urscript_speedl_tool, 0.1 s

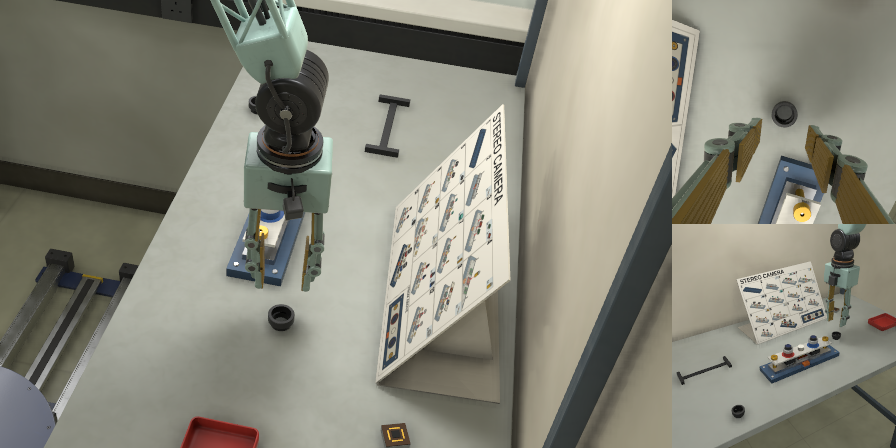R -11 942 925, 0 100 2, -100 0 1, 59. Base. Camera 1851, 5 67 74, 100 -8 0

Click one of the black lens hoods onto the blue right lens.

speedl(in_tool([0.028, -0.001, 0.111, 0.00, 0.00, 0.00]), a=5)
rq_move(169)
set_base([0.000, 0.000, 0.00])
